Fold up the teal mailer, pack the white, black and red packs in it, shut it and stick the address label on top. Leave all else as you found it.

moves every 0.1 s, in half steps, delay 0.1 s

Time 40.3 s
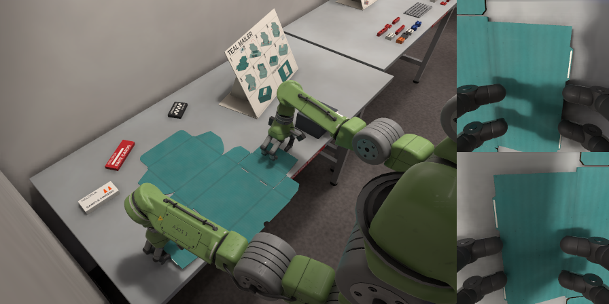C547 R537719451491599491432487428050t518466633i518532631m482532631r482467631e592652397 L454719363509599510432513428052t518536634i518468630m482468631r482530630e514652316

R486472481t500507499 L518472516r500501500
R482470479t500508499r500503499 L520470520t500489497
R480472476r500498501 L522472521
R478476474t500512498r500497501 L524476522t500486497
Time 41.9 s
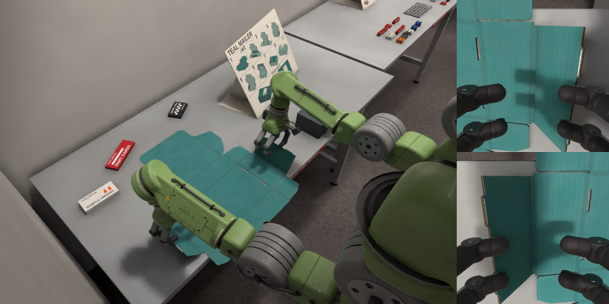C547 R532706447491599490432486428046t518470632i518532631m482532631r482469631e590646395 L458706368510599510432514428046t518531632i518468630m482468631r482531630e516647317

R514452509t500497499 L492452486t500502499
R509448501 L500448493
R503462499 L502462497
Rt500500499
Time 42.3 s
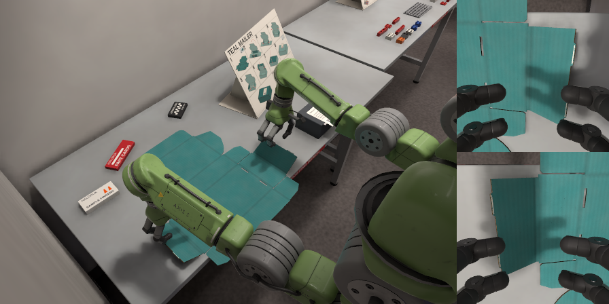C547 R534698447490599490432486428048t518468631i518532631m482532631r482469631e591642396 L458698366509599511432514428048t518532631i518468630m482468631r482531630e516643317

L500498500
hold
hold
R502498497
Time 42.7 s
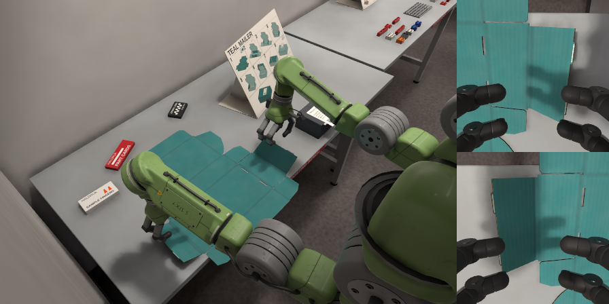C547 R534698447491599490432486428047t518468630i518532631m482532631r482469631e590642396 L457698367510599510432514428048t518532631i518468630m482468631r482531630e515642317

hold
R503498495
hold
hold
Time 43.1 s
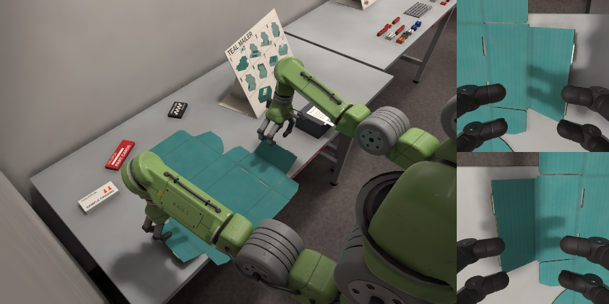C547 R534698447491599490432486428047t518468630i518532631m482532631r482469631e591642395 L458698366510599510432514428048t518532631i518468630m482468631r482531630e516642317

hold
Lt500508511i500507504m500507504r500493504
Lt500515510r500499504
Lt500524507i500507504m500507504r500501504
Lt500532500i500508503m500508503r500513503
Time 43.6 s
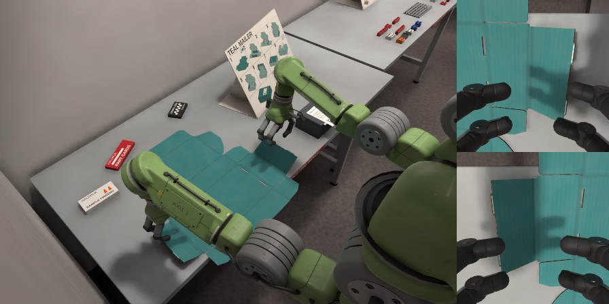C547 R534698447491599490432486428047t518468630i518532631m482532631r482469631e591642395 L458698366510599510432514428057t519547641i518474635m482474635r482530634e516642317

Lt500529499i500508503m500508503r500517502
Lt500524497i500508503m500508503r500518501
Lt500521496i500508503m500508503r500514502
Lt500517495i500508503m500508503r500510502
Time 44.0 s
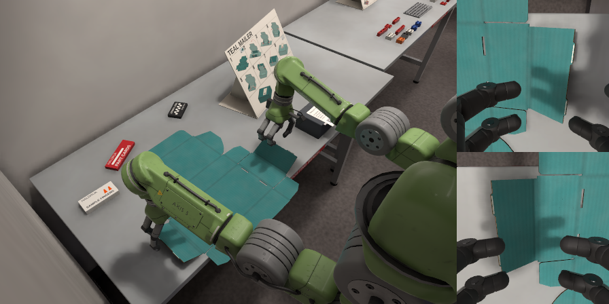C547 R534698447491599490432486428047t518468630i518532631m482532631r482469631e591642395 L458698366510599510432514428086t519586638i518484639m482484639r482551637e516642317

Lt500512495i500508502m500508502r500507502
Lt500507496i500508502m500508502r500507502
Li500508501m500508501r500507501
Lt500502499i500507502m500507502r500507501
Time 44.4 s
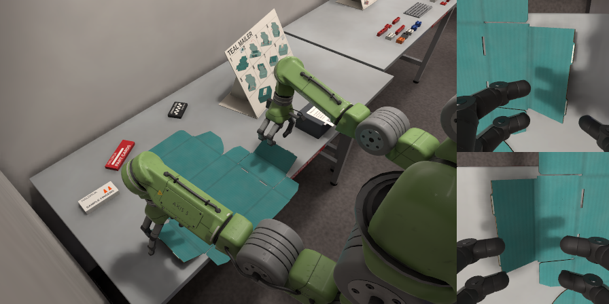C547 R534698447491599490432486428047t518468630i518532631m482532631r482469631e591642395 L458698366510599510432514428087t519595633i518492642m482492642r482558640e516642317

Rt500499500r500499500 Lt500502499i500503502m500503502r500507500
Rt500491505i500509506m500509506r500490506 Li500499503m500499503r500507500
Rt500469509i500532511m500532511r500467511 Lt500502500i500497504m500497504r500506501
Rt500446503i500556504m500556504r500444504 Lt500502499r500506501
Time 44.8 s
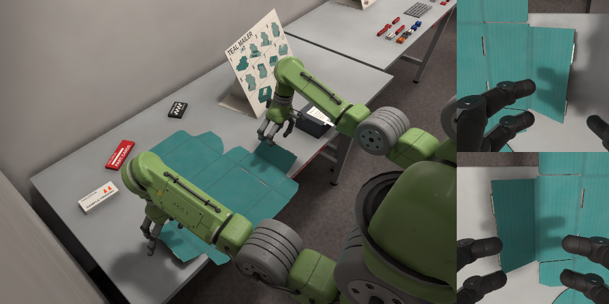C547 R534698447491599490432486428088t518448639i518552641m482552641r482448641e591642395 L458698366510599510432514428089t519598632i518493646m482493646r482568640e516642317

Rt500447493i500557492m500557492r500443492 Lt500503497r500506500
Rt500462488i500537489m500537489r500464489 Lt500504497r500507500
Rt500482491i500518490m500519490r500482490 Lr500507500
Ri500507495m500507495 Lt500502499r500507500
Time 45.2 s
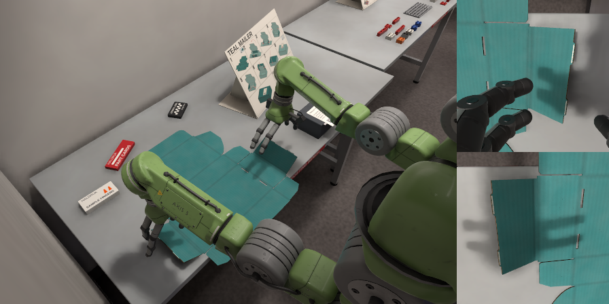C547 R534698447491599490432486428126t518401629i518599631m482600631r482401631e591642395 L458698366510599510432514428094t519602629i518492647m482492647r482575640e516642317

Rt500498498 Lt500502499r500507499
R504498490t500503501i500497502m500497501r500504502 L497498501503494499500r500508498
R507496448505500496500t500509507i500490506m500491506r500510507 L475494513515468498500r500508497
R509494399510500492500t500512510i500487509m500487509r500513509 L452490527531438496500r500508497
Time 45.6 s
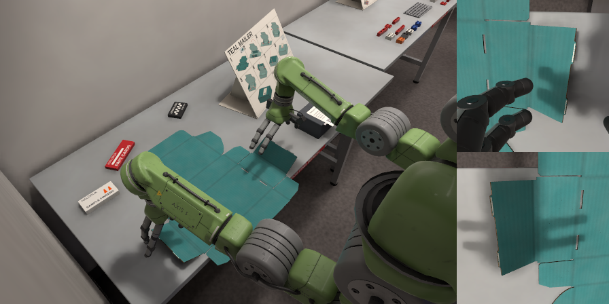C547 R534698443492599491432488428126t518402630i518597632m482597632r482403632e592642392 L455698368509598515439518423095t519604628i518492647m482492647r482585639e515642316

R512494373512500489500t500512510i500488508m500487508r500512508 L439486530539422494500r500507497
R511498370510500488500t500512509i500490507m500490507r500509506 L436484530543418496500r500507497
R510516379508500491500t500511508i500489507m500491506r500509506 L438486534543418496500r500506497
R507534391504500493500t500511507i500486507m500488507r500512507 L440490538541418495500r500506496
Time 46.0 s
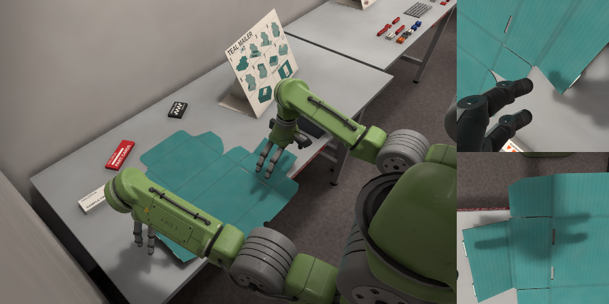C547 R536698417498600500431499427126t518418642i518584641m482584641r482416641e601648376 L442695376496590544490543411096t519604628i518492647m482492647r482594635e513645313

R504550401t500510505i500486506m500486506r500514506 L445492539536420487500r500506496
R499560405t500509502i500488503m500487504r500514504 L452494538533422481500r500506497
R499566405t500507500i500490501m500490501r500511501 L464498534526426469500t500499500r500504497
R500562410t500504500i500488500m500489500r500511500 L474504531522430457500r500504497
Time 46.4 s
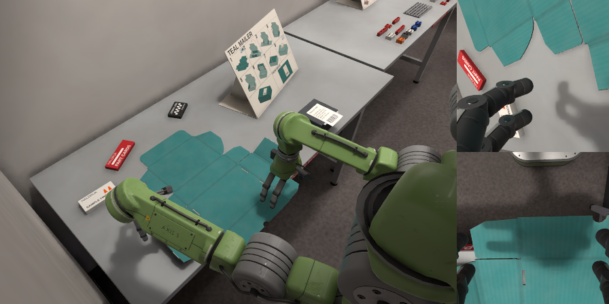C547 R536711395500600501431501427119t518431646i518566647m482567647r482434647e608652370 L431694385480580556550558435095t519603628i518492647m482492647r482601630e512646313

R500538443t500503500i500489500m500488500r500511500 L485508528520436446500
R501514479t500505500i500489500m500488500r500511500 L491512525518440438500t500501500e456482522
Rt500510500i500488500m500488500r500512500 L496516526517442432500
Rt500510500i500488500m500488500r500511500 L496516526518444431500
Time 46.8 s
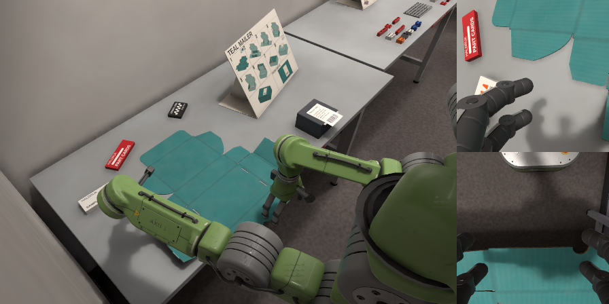C547 R536715390500600500431500427100t518437647i518553647m482554647r482446647e610655368 L429697390490580559588535468096t519604628i518492647m482492647r482604628e504642317

Rt500510500i500488500m500488500r500511500 L496514526517444432500t500499501
Rt500509500i500488500m500488500r500512500 L497516524517444432500
Rt500509500i500488500m500488500r500512500 L497516524517444432500t500499501
Rt500510500i500489500m500488500r500512500 L498516522517446432500
